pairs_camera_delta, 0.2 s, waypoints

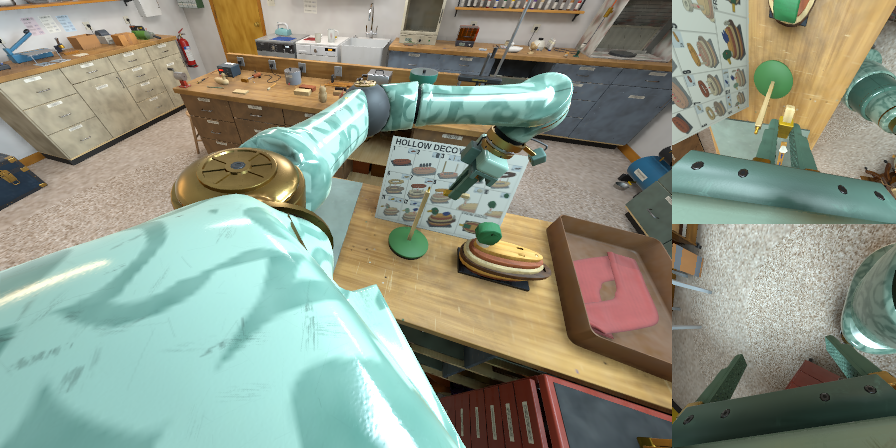R 105 798 293, -25 87 42, -25 -48 84, 110. L 287 -79 538, -25 58 78, -35 70 -63, 17. Base. Head 69 48. Camera 1483, 0 -66 -75

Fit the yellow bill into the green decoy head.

R: position x=+0 y=+0 z=+0 | L: position x=+43 y=+15 z=+25 rotation rx=+0.0 ry=-0.3 rz=-1.1 grip=-17 | base forward=+0 left=+0 turn_left=+0.0
